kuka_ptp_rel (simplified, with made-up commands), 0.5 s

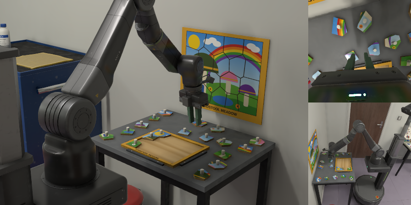R joints -7 51 78 -3 43 17, 648 -3 861, 14 -2 -99, -14 -99 0, 27. Torso joints 459. Base. Camera -597 -908 1454, 70 63 -32, 67 -74 1

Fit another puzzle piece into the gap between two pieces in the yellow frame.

PTP_REL {A1 4.69, A2 9.99, A3 -20.54, A4 3.81, A5 10.25, A6 -20.48}
